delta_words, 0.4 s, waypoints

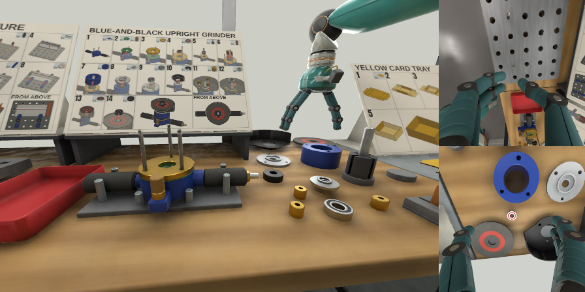R 259 63 444, 0 100 -1, -100 0 -1, 126, tips 0 -74 146, 12 75 146, -12 75 146. L -479 -48 132, 0 100 0, 7 0 100, 19, tips 0 19 145, 12 -18 146, -12 -18 147. Base. Head -6 16. Camera 147, 0 27 96, 100 0 0

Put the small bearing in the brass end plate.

R close 29t500525507i500479506m500479506 L open 1t500501500i500499500m500500500 B500500500
